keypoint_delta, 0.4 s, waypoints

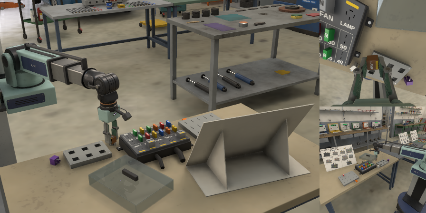R -205 722 1272, 0 100 0, -58 0 -82, 27. Base. Camera 812, -1 42 91, 100 2 0

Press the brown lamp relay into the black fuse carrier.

R556491488474500482527500518 B499500500
